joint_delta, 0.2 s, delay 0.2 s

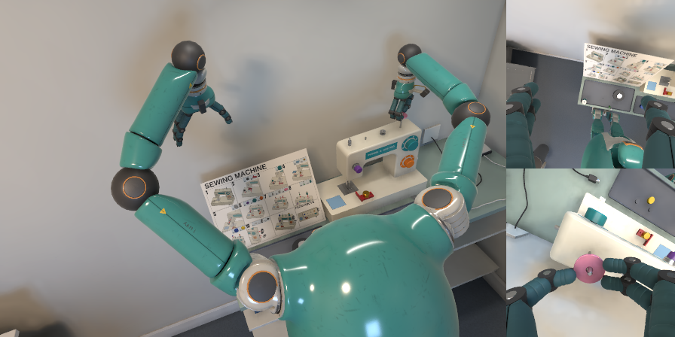R joints 92 75 -62 59 93 -104 -114, 536 -476 324, 0 2 -100, -50 86 1, 28, tips 0 -25 130, 12 21 130, -12 19 130. L joints 150 70 -91 83 -62 110 -36, 423 230 601, 27 6 -96, 14 -99 -2, 126, tips 0 75 145, 12 -74 147, -12 -74 147. Torso joints 472. Base. Camera -406 251 1136, 75 -12 -65, -29 -94 -17

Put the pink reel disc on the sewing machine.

R472509478528517545510485t500504498i500497499m500499499
